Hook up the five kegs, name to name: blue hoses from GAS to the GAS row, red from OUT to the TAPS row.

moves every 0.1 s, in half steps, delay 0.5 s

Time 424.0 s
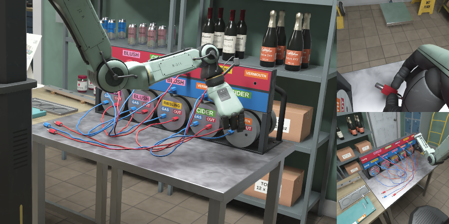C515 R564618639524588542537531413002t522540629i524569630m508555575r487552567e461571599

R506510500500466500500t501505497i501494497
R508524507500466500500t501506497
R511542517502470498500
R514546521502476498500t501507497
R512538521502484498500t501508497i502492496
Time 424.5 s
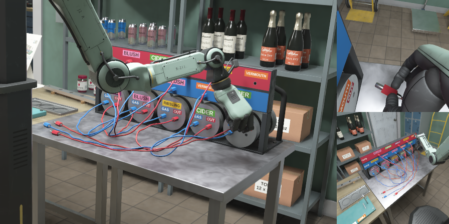C515 R567619641507589546564531430002t522540629i524569630m508555575r487552567e462571597

R507522515502492498500t501510496i502491495
R500510504t501511495i502489494
Rt501509496i501491495
Rt501505498i501494497
hold
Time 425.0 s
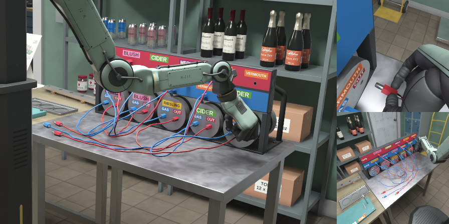C515 R569628644494588547581531451002t523540628i524569631m508555575r487552567e465570596

hold
hold
R500498500
hold
hold
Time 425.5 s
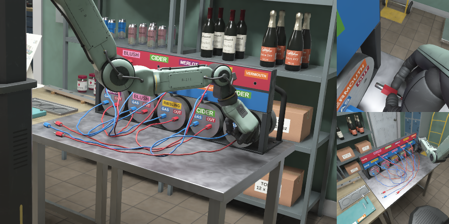C515 R569631645494588547582531453002t522540629i524569631m508555575r487552567e466569596

hold
R506504504498496500500
R509506511494494502500
R511504515494496504500
R511504515496496502500
R509504513
